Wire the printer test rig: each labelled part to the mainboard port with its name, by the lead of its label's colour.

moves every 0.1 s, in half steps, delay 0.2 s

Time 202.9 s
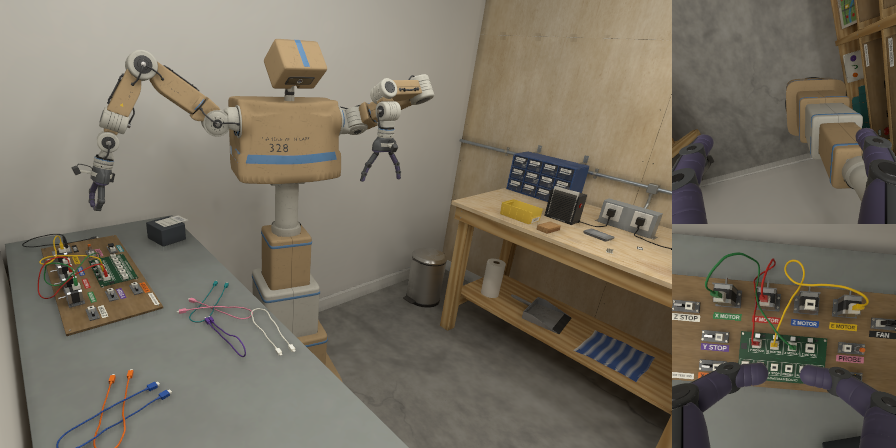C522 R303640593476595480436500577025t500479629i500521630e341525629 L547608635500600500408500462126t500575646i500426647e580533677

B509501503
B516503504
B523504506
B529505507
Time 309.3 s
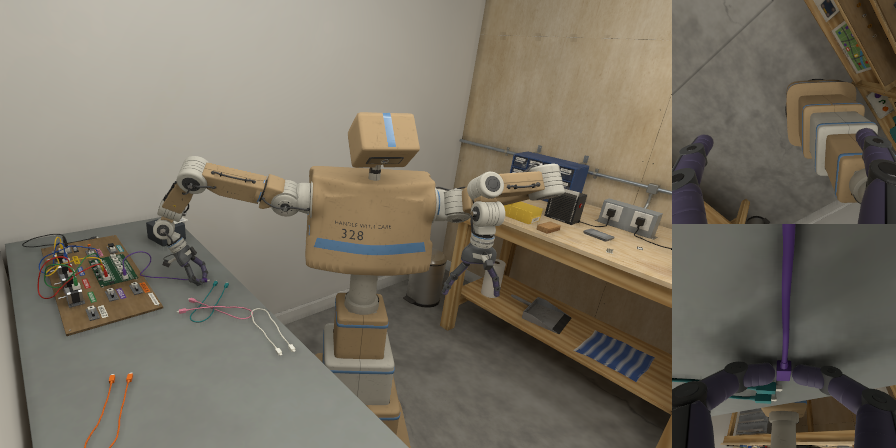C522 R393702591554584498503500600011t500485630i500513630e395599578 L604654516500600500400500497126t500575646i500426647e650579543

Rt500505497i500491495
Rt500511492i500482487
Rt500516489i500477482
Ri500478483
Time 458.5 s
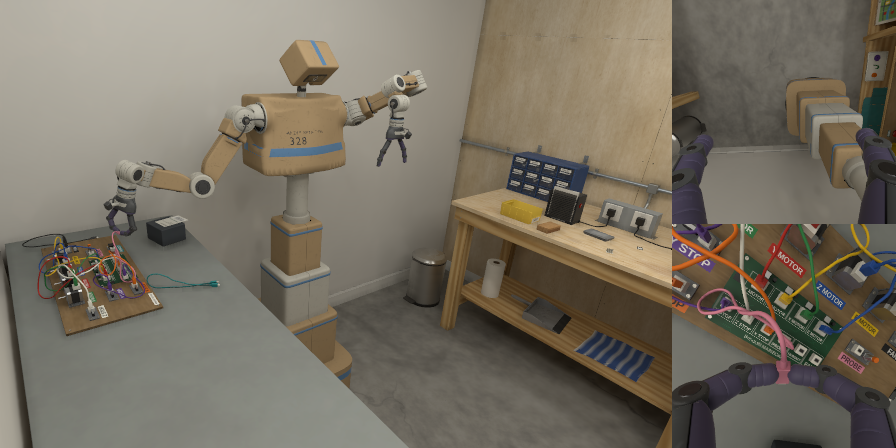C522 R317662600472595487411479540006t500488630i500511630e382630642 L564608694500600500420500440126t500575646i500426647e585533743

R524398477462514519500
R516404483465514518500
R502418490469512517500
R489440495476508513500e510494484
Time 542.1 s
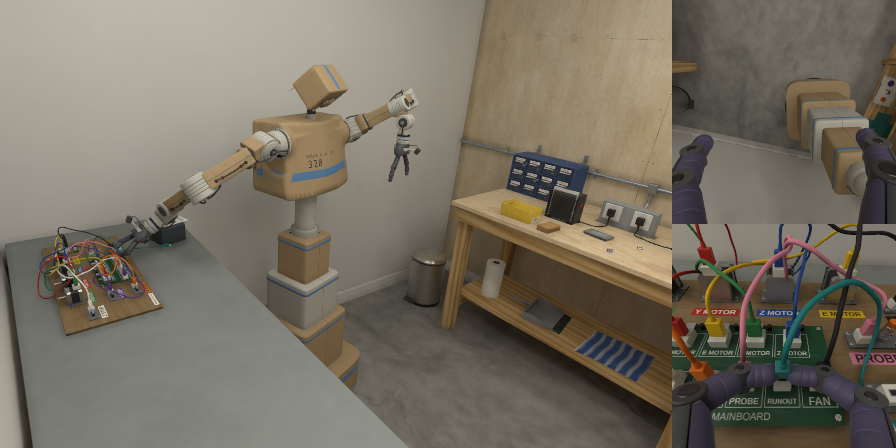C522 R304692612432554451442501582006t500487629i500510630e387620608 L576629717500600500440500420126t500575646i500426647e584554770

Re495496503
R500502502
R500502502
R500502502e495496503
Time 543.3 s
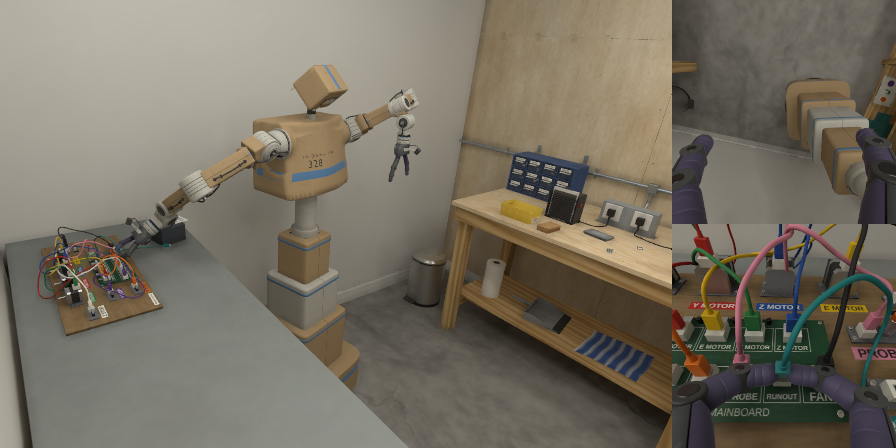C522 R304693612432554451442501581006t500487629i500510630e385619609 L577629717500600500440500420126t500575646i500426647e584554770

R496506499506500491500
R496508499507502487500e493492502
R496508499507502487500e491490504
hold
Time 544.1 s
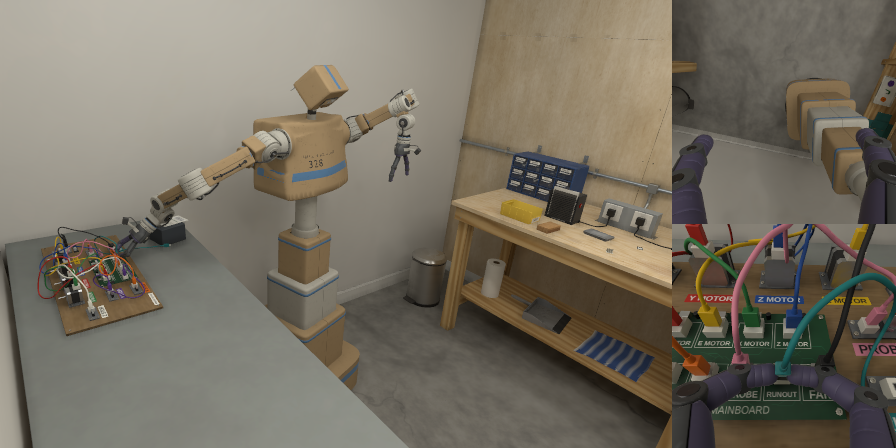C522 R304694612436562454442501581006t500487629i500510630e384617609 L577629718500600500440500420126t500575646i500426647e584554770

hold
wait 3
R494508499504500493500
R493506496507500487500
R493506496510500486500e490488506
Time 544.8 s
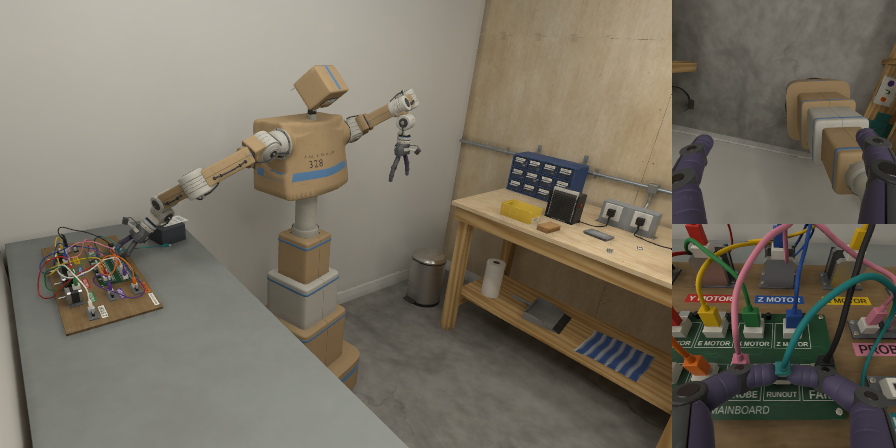C522 R304694612437563454442501581006t500487629i500510630e384617609 L577629718500600500440500420126t500575646i500426647e584554770

R491504496510502486500t500516490i500474480
hold
R493506494503500497500
hold
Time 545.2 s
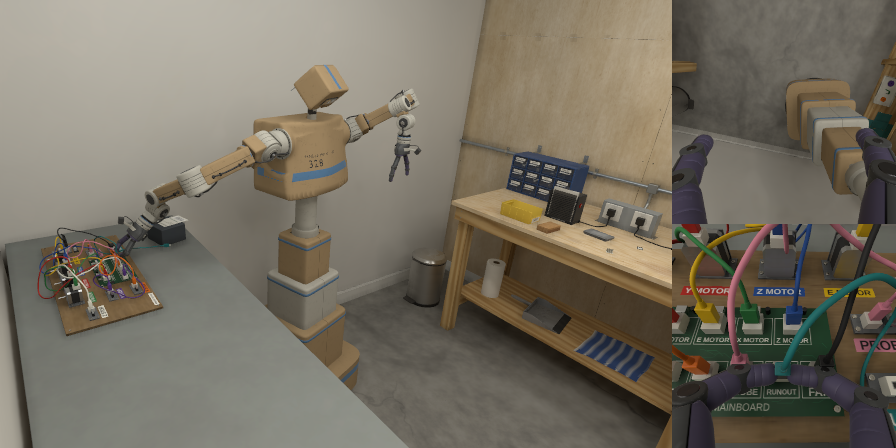C522 R304694612443571458442501582006t500487629i500510631e382615610 L577629718500600500440500420126t500575646i500426647e584554770

hold
R495504497498502501500
R496504499494502507500
R496504499491500512500
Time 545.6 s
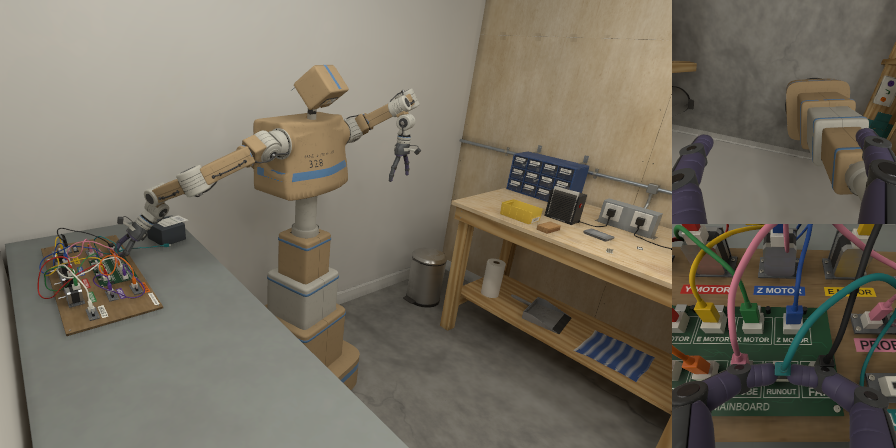C522 R304694612442570458442501581006t500487630i500510631e383615610 L577629718500600500440500420126t500575646i500426647e584554770

R498504500490500514500e500502502
R498504500490500516500
R496502499487502517500
R496502499487502519500
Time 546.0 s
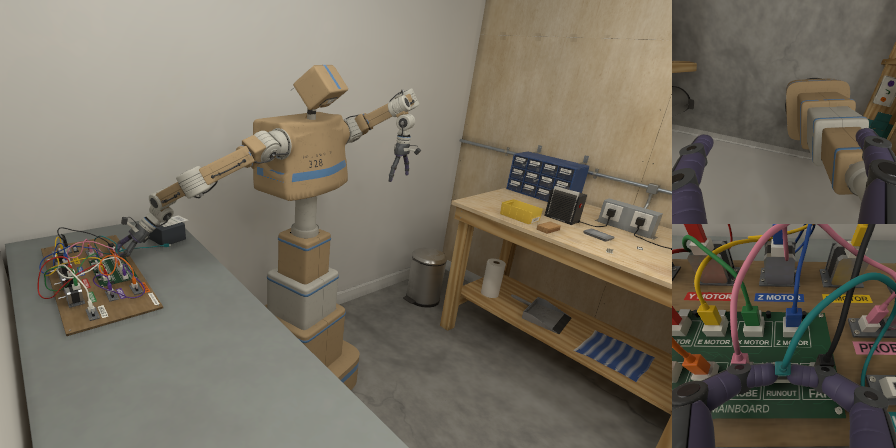C522 R304694612436561453442501581006t500487630i500510630e383616610 L577629717500600500440500420126t500575646i500426647e584554770

R497502497486500521500
R495502497487500519500
R495502497487500517500
R495502497488500514500
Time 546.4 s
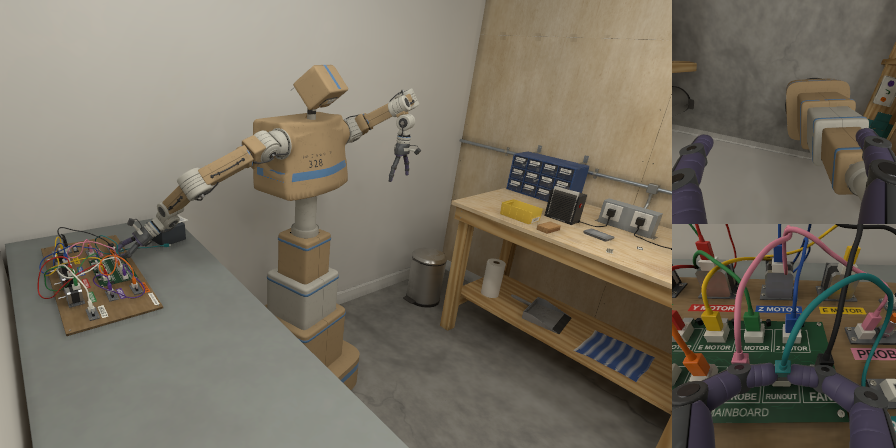C522 R304694612428547449442501581006t500487629i500510630e383619612 L577629717500600500440500420126t500575646i500426647e584554770

R495502497491500512500
R493502496494500509500
hold
hold
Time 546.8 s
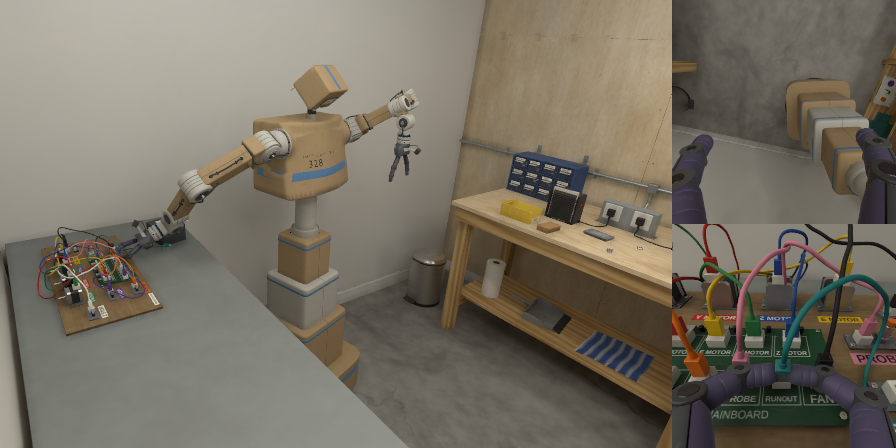C522 R304694612425538446442501581006t500487629i500510630e382621614 L577629718500600500440500420126t500575646i500426647e584554770

hold
R493502494497500503500
R491502494496500507500
R491502494494500509500
R491504494494500509500
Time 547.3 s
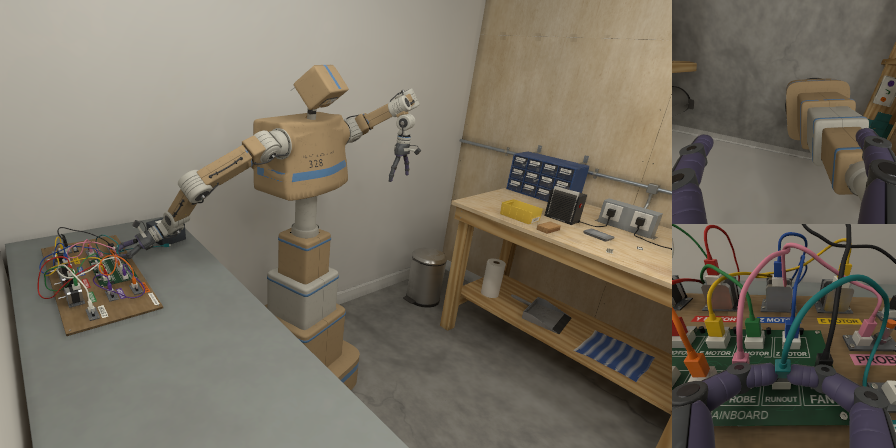C522 R304693612424536446442501582006t500487629i500510630e382622615 L577629718500600500440500420126t500575646i500426647e584554770

R489504493494500507500
R489504493497500505500
R487504493
hold
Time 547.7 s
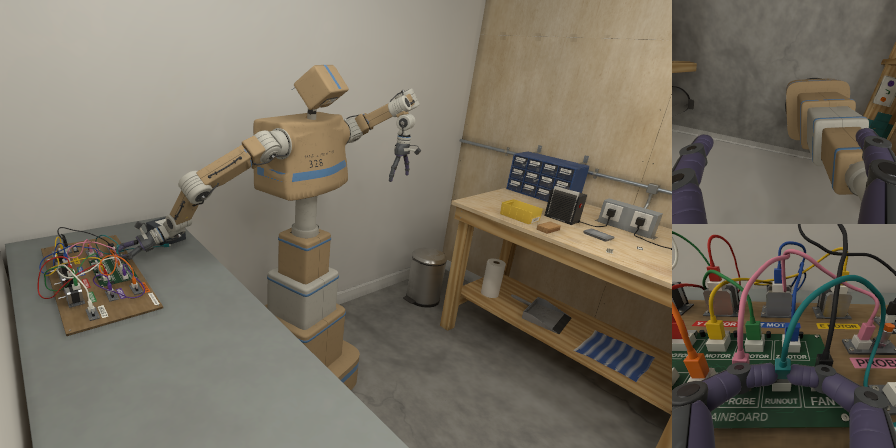C522 R304693612422530445442501582006t500487629i500510630e381623618 L577629718500600500440500420126t500575646i500426647e584554770

hold
hold
R490506491503500495500
R490506491507500487500
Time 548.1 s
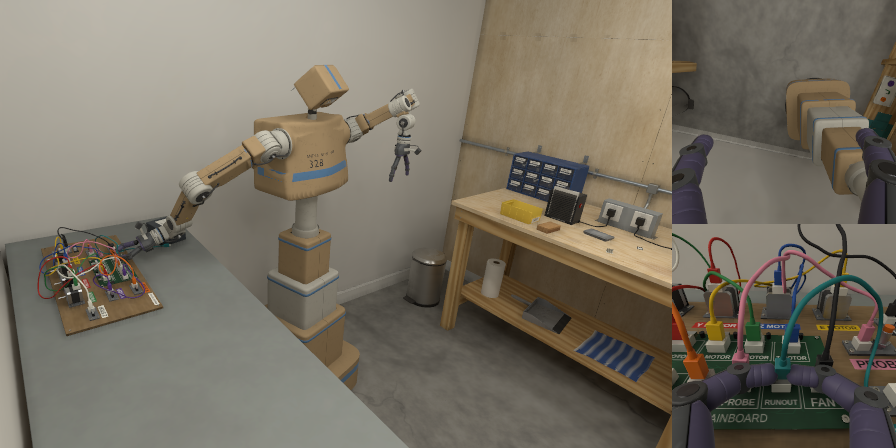C522 R304693612422529444442501581006t500487629i500510630e381624618 L577629718500600500440500420126t500575646i500426647e584554770

R490506491510500484500
R489506493510500484500
R491506494509500488500
R491508494506502491500
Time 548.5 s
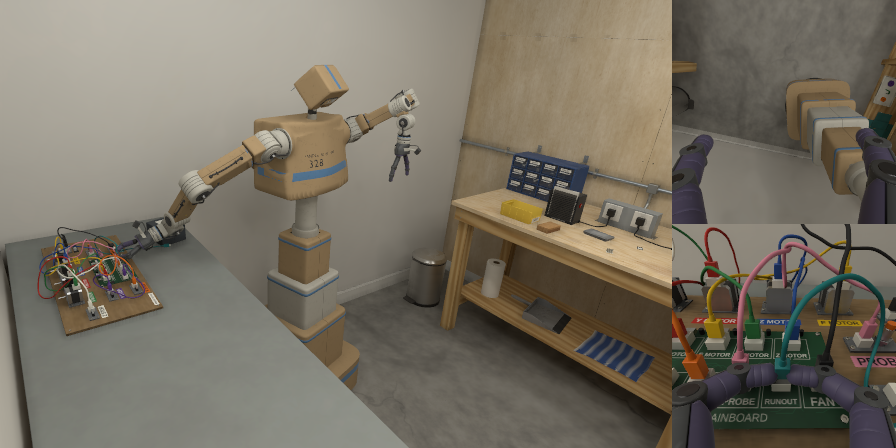C522 R304694612425539446442501581006t500487629i500510630e382621614 L577629718500600500440500420126t500575646i500426647e584554769

R491508494503502495500
Rt500517489i500475482
hold
hold
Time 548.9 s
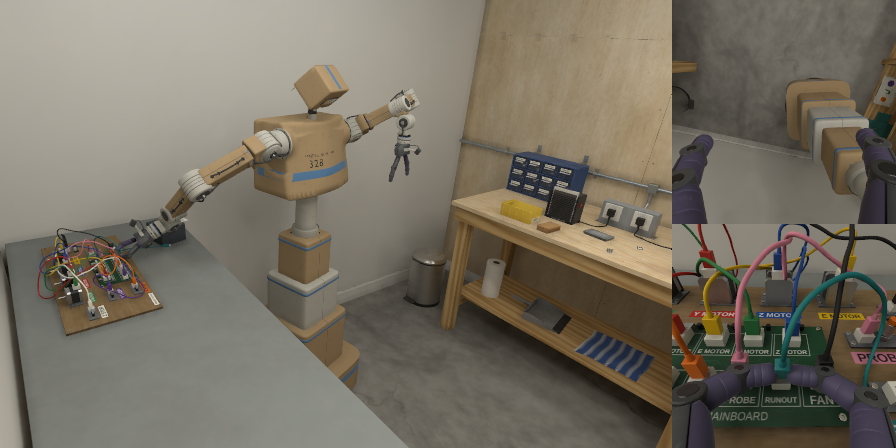C522 R304694612427545448442501581006t500487630i500510630e383620613 L577629718500600500440500420126t500575646i500426647e584554770

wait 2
R493508496497500503500
R495508497494500507500
R497506497494500509500
R497506497494502509500
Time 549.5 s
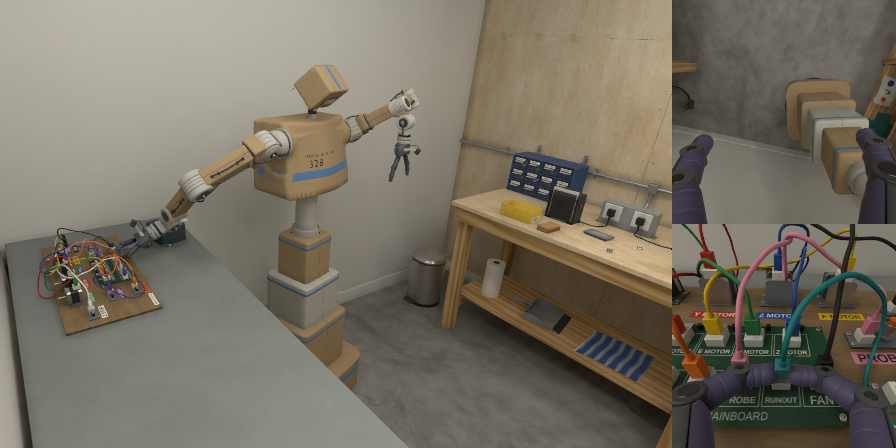C522 R304694612426542447442501581006t500487630i500510630e382621613 L577629718500600500440500420126t500575646i500426647e584554770

R497504497
hold
hold
R497504497500500500500
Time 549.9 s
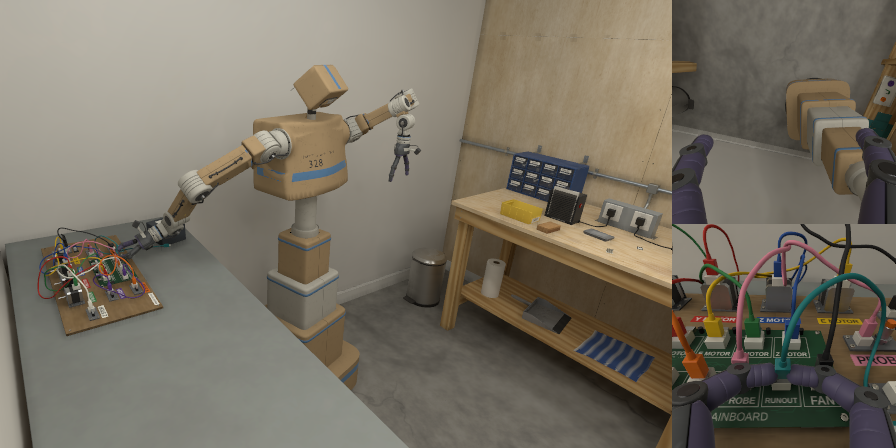C522 R304694612424537446442501582006t500487629i500510630e382621615 L577629718500600500440500420126t500575646i500426647e584554770

hold
R496504499
R498500500
R500496502
R500492502
R501486502
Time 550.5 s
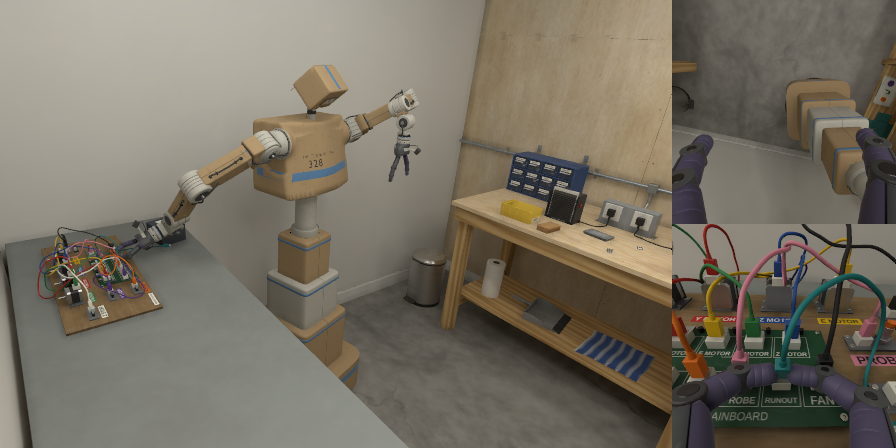C522 R304694612425538446442501582006t500487630i500510631e382621614 L577629717500600500440500420126t500575646i500426647e584554770

R503476505
R504470507
R506462508
R506462508
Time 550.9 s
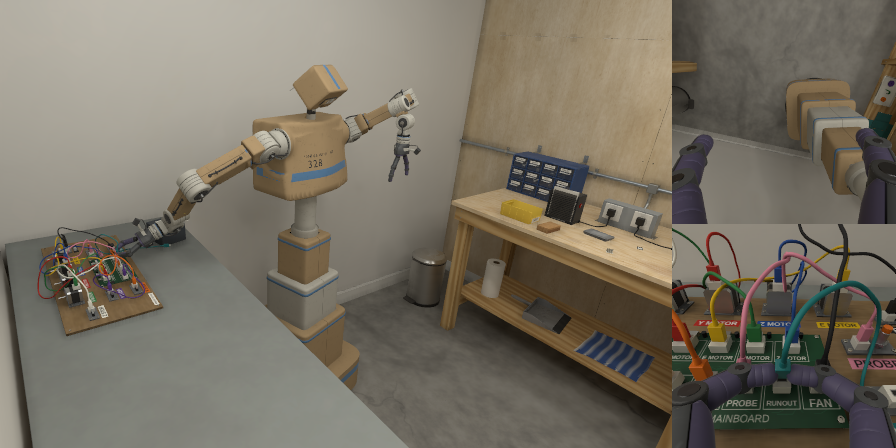C522 R305690613424537446442501582006t500487630i500510631e382618612 L576629717500600500440500420126t500575646i500426647e584554770

R503474505
R501488504
hold
hold
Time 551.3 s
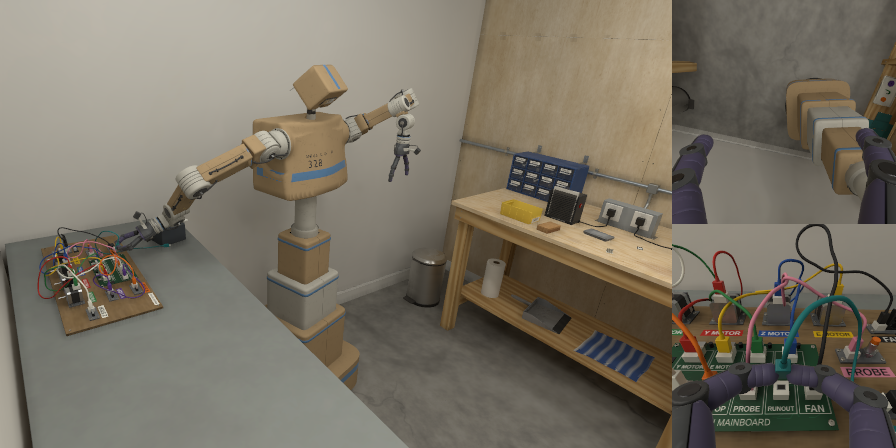C522 R306685613424537446442501582005t500488629i500510630e383615610 L576629717500600500440500420126t500575646i500426647e584554770

R500488502
R500476502
R500460502499504498500
R501448504498508493500
R501446504493518486500
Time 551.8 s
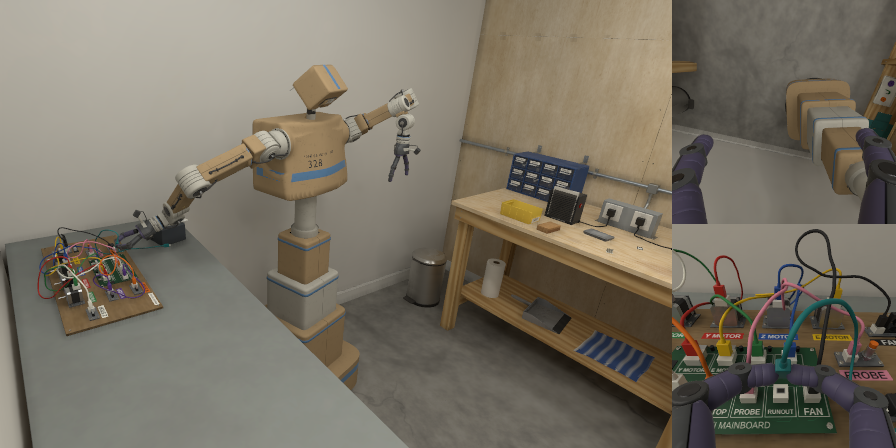C522 R306682613424538446442501582006t500488629i500510631e383613608 L576629717500600500440500420126t500575646i500426647e584554770

R502452507493530480500
R508456508495536472500
R517456508498536467500i500475480
R529450507503534464500
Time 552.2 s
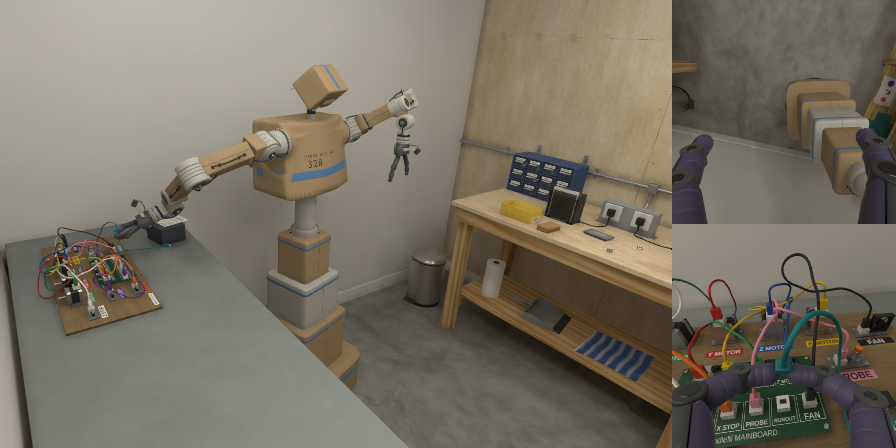C522 R306672614421544457457510590006t500487630i500510631e387600600 L576629717500600500440500420126t500575646i500426647e584554770

R541444508509530463500
R554440507514524462500
R565438506516518461500
R570454499516510459500
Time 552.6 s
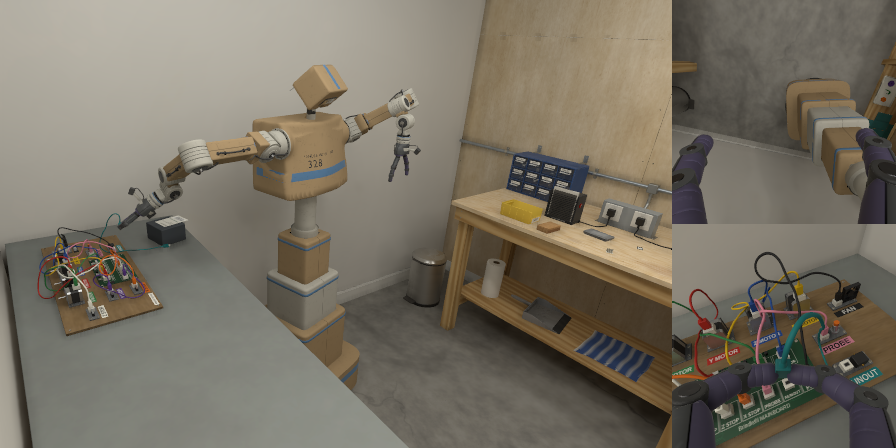C522 R313662616427564477483514597006t500487630i500510631e394582594 L576629717500600500440500420126t500575646i500426647e584554770

R574474492517506457500
R575496481515500456500
R576510476515496456500
R579518470515494454500
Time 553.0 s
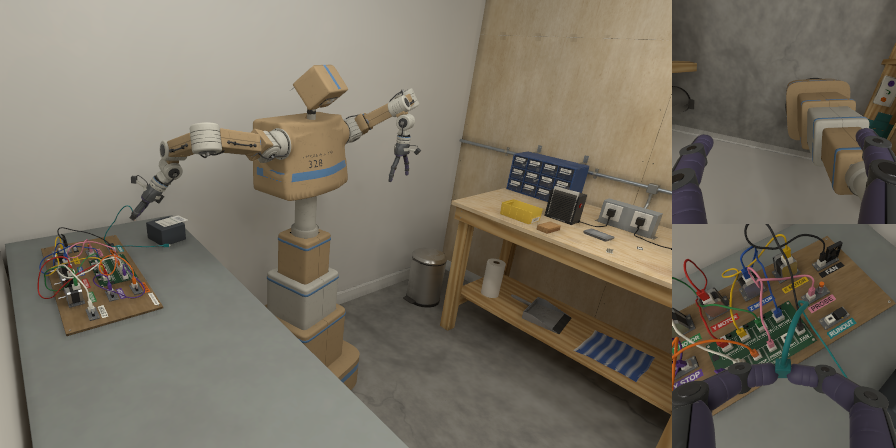C522 R329655615447584490493507600006t500487630i500510631e403570591 L577629717500600500440500420126t500575646i500426647e584554770

R581518471517492457500
R585516472517488457500
R585516472517486457500
R583518471517484457500
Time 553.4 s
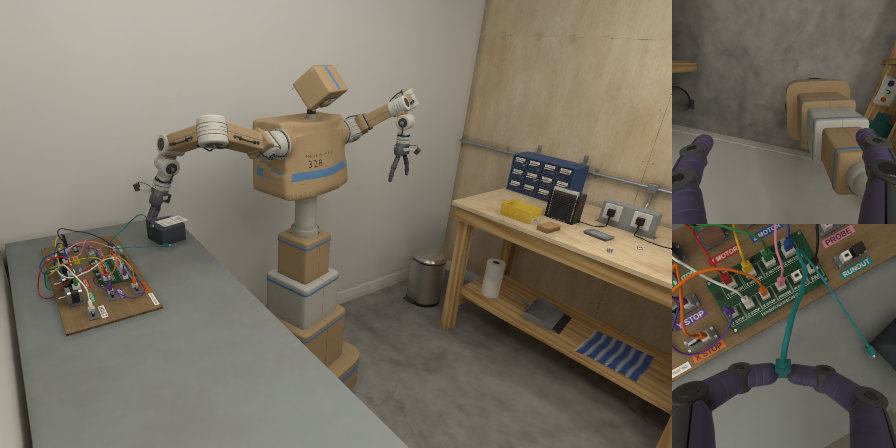C522 R347659609475597499489498599006t500487630i500510631e408566590 L576629717500600500440500420126t500575646i500426647e584554770

R581526471517482457500
R571540472516478459500
R563556470514474458500
R557568471513470458500
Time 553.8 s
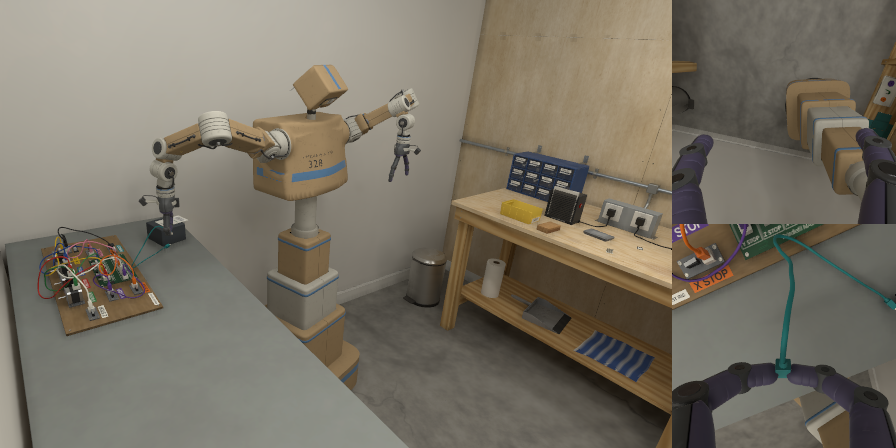C522 R365664603505599510475491596006t500487630i500510631e407566591 L577629717500600500440500420126t500575646i500426647e584554770

R556572475513470458500
R557576479510470459500
R556574481507472463500
R547572487503478472500
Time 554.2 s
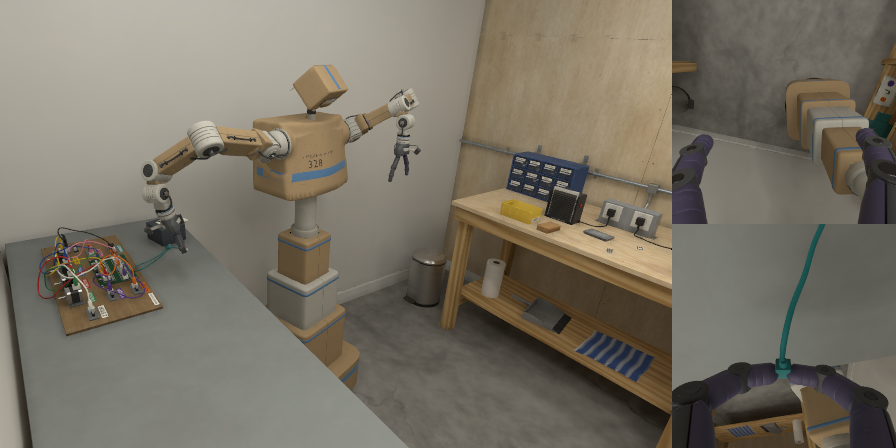C522 R378679597530592525453492588006t500487630i500510631e396580593 L576629717500600500440500420126t500575646i500426647e584554770

R532564494500486482500
R517548498500494490500
R506534501
R500526502
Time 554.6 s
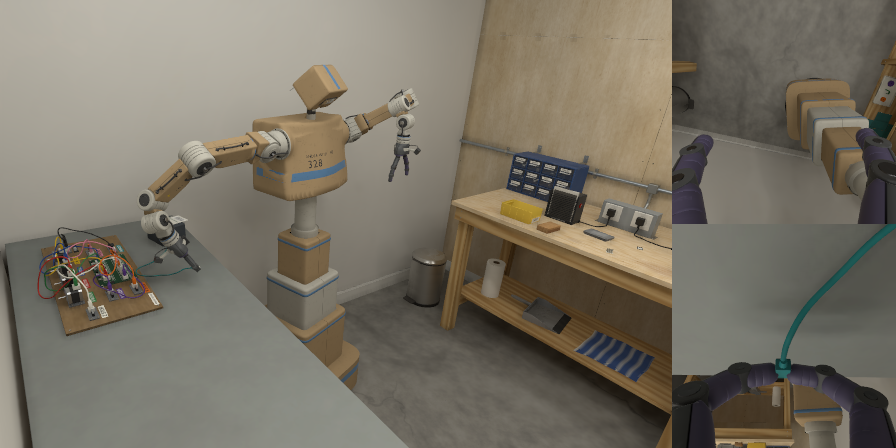C522 R387694594543584533440500580006t500487630i500510631e391596596 L576629717500600500440500420126t500575646i500426647e584554770

R498526501
R498522501
R500514502
R500506502
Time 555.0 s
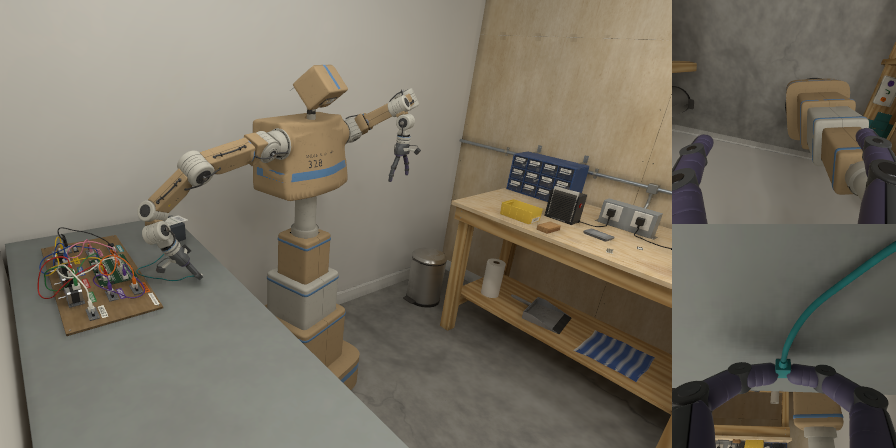C522 R387700594544584533440500580006t500487630i500510631e389602598 L577629717500600500440500420126t500575646i500426647e584554770

hold
hold
R499496504
Rt500512492i500479485
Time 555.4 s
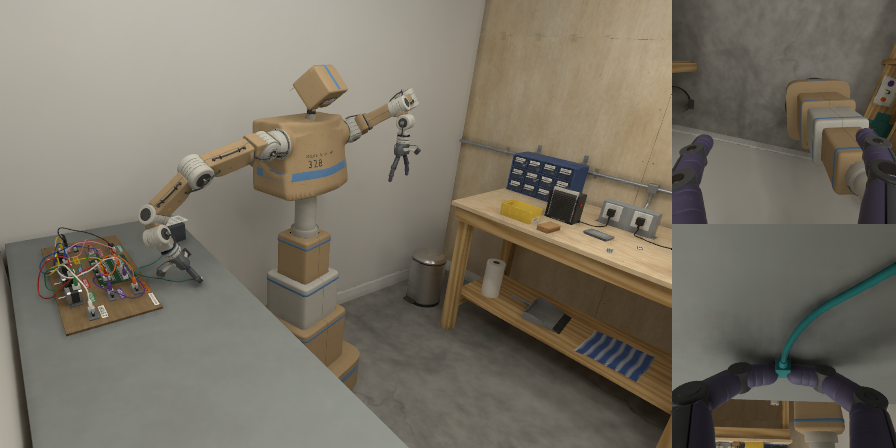C522 R387702594544584533440500580006t500487630i500510631e389603598 L576629717500600500440500420126t500575646i500426647e584554770

Rt500504498i500492496
Rt500499500i500501500
Rt500497500i500503500
Rt500495500i500505500
Rt500490500i500511499
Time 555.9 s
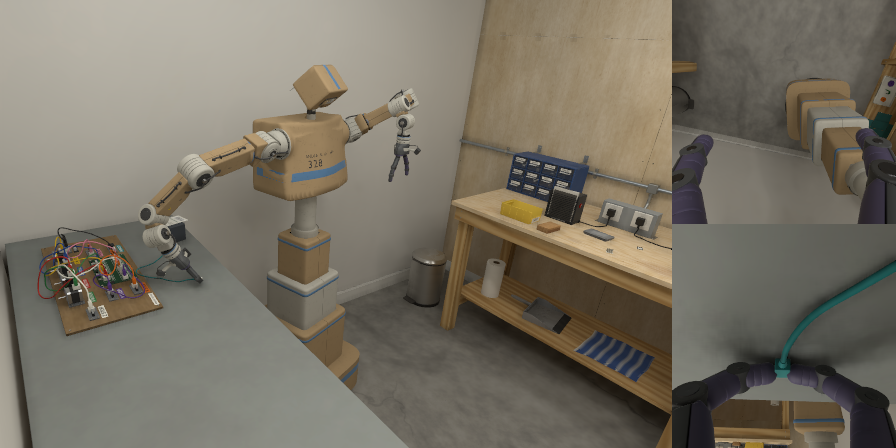C522 R387702594544584533440500580010t500485630i500511631e389602598 L576629717500600500440500420126t500575646i500426647e584554770

Rt500494500
Rt500498500i500506500
hold
hold
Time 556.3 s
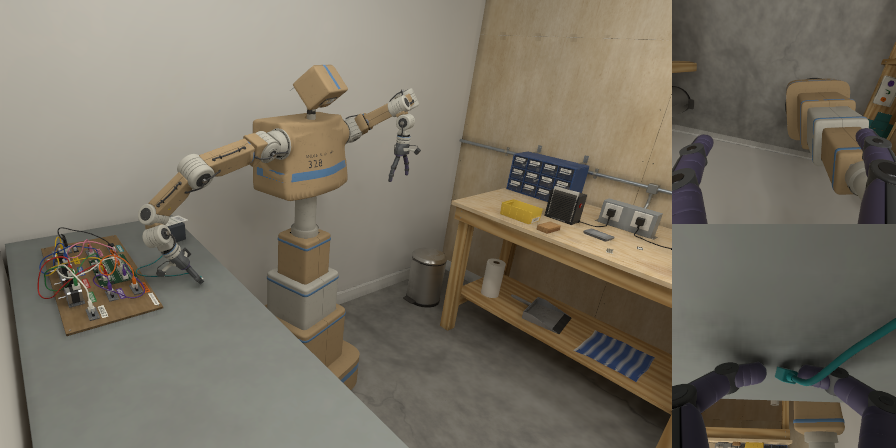C522 R387702594544584533440500580027t500478630i500521631e389602598 L576629717500600500440500420126t500575646i500426647e584554770

Ri500499500
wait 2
R500492502
R500488502498500501500
R498484500494500507500
R497484497491500512500
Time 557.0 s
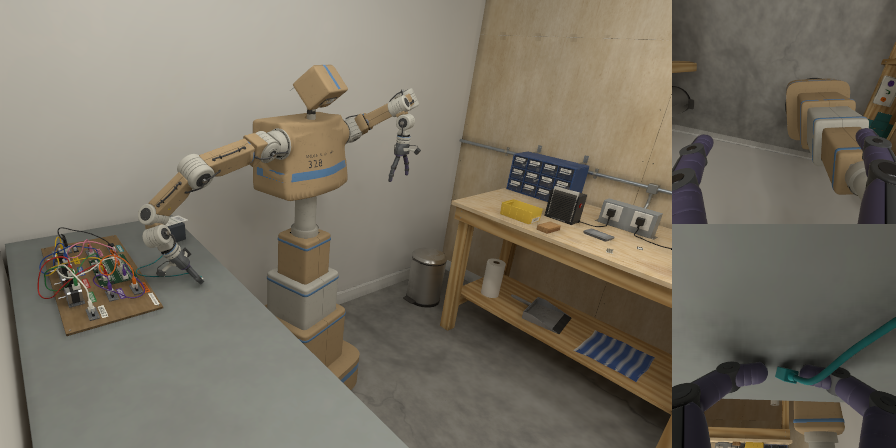C522 R387701594543584533440500580025t500479630i500520631e389601598 L576629717500600500440500420126t500575646i500426647e584554770

R494482499488500516500
R494482500487500517500
R494484499487498517500
R494486499490498516500
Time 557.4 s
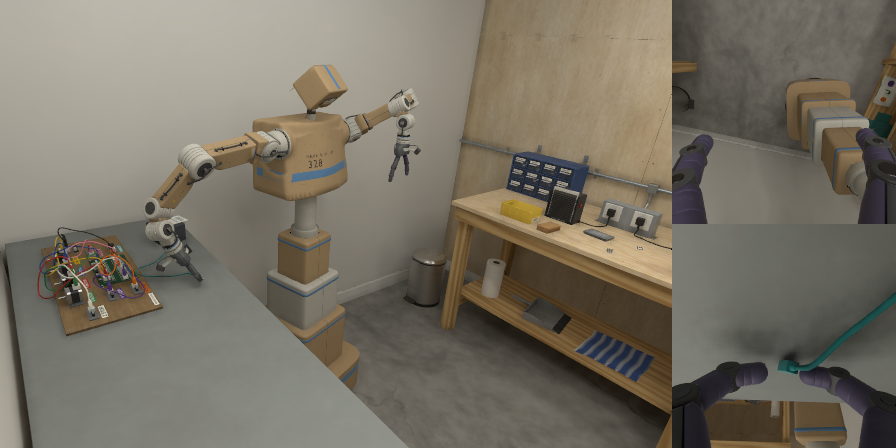C522 R386699593536589526440501580025t500479630i500520631e393588594 L577629717500600500440500420126t500575646i500426647e584554770

R496488501493500511500
hold
hold
R500498502
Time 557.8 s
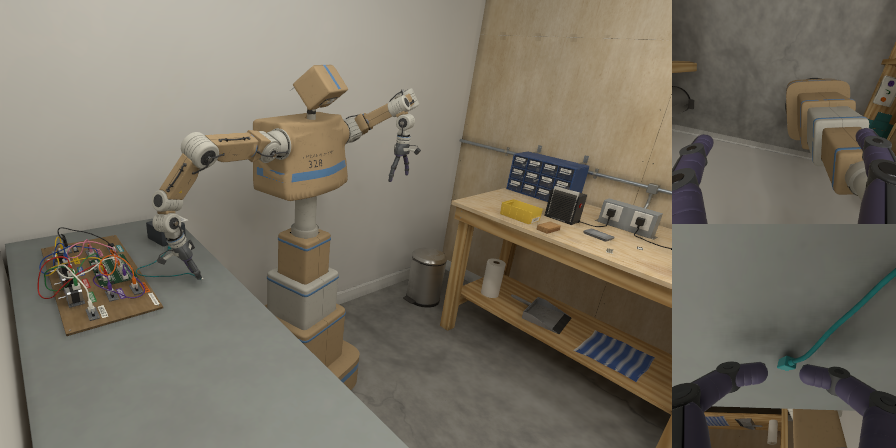C522 R385697592527594521440500580025t500479630i500520631e395582593 L577629717500600500440500420126t500575646i500426647e584554770

hold
hold
R501496504496508507500
R500496506492516517500
R502494507491520520500
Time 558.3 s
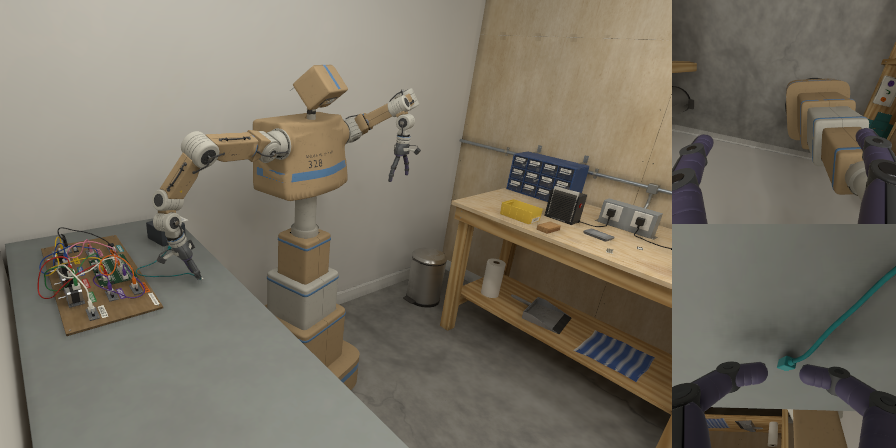C522 R385697592526595520441500581025t500479630i500520631e396582593 L576629717500600500440500420126t500575646i500426647e584554770

R502494507491520520500
R500494508491520520500
R500494508491520520500
R500494506491520520500
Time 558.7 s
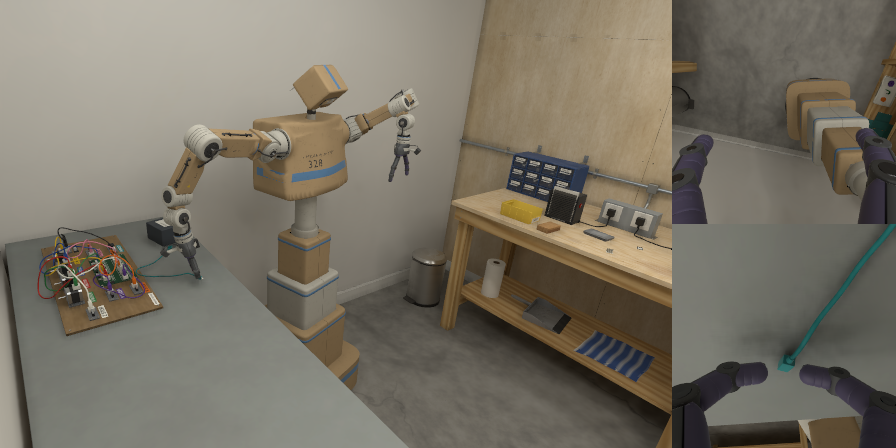C522 R385696593514599510454498589025t500479630i500520631e399576592 L577629717500600500440500420126t500575646i500426647e584554770

R502496507491520520500
R502496507491520520500
R502496507490520522500
R500494506490520522500
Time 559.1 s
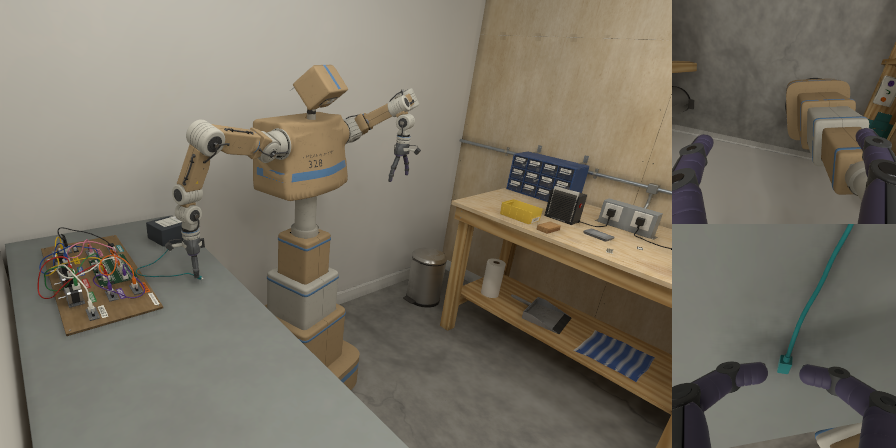C522 R385696594500600502468498595025t500479630i500520631e401572592 L576629717500600500440500420126t500575646i500426647e584554770

R500494506491518518500
R501496504495512511500
hold
hold
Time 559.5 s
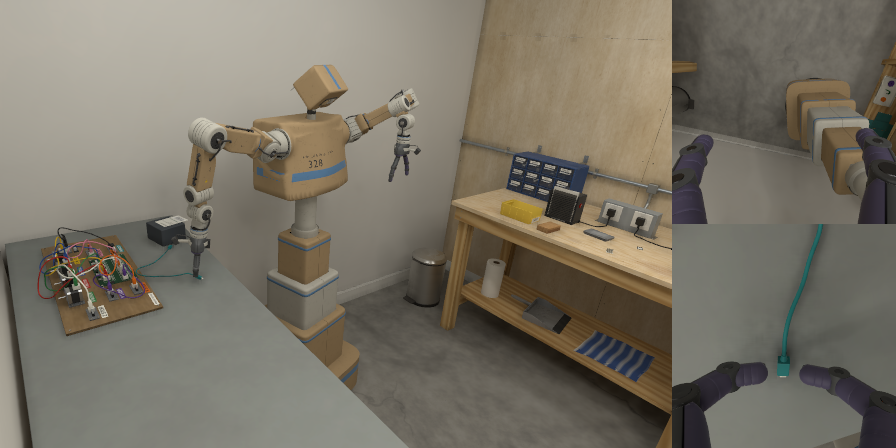C522 R385696594488599497480500598025t500479630i500520631e402570591 L577629717500600500440500420126t500575646i500426647e584554770

hold
R501508504500496500500
R501518504500494500500
R499520504
R497516503
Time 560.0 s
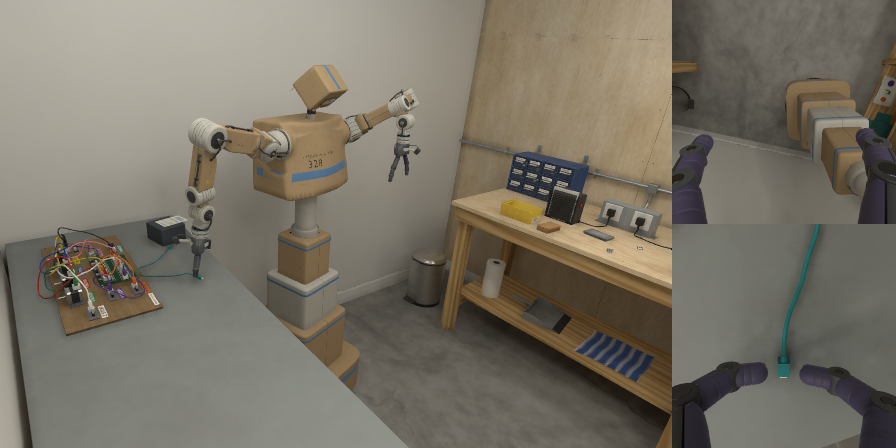C522 R385697594487599497479500598025t500479630i500520631e402572591 L577629717500600500440500420126t500575646i500426647e584554770

R499510504
R501506502
R501502502
hold
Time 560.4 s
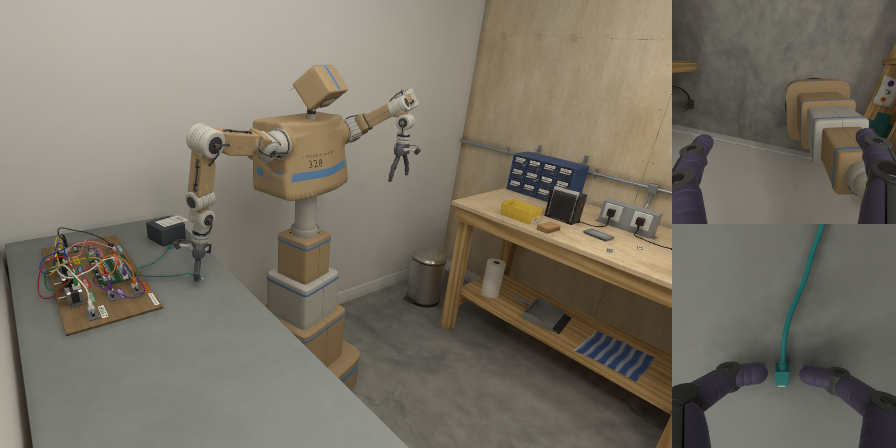C522 R385701594487599497478500597025t500479630i500520631e400575591 L576629717500600500440500420126t500575646i500426647e584554770

hold
Rt500505500i500495500
hold
Ri500495500
Rt500503500i500495500
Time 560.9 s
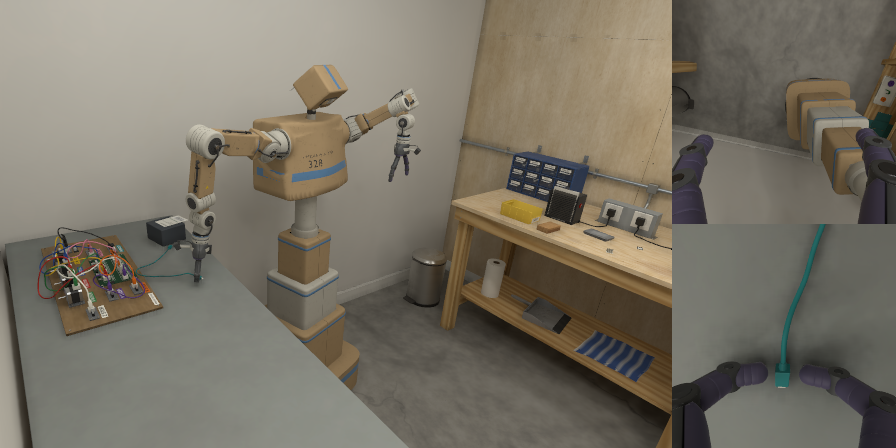C522 R385701594487599497478500597021t500481630i500518631e400576591 L576629717500600500440500420126t500575646i500426647e584554770

Rt500503500i500495500
Rt500503500i500495500
Rt500504500i500495500
Rt500502498i500496497
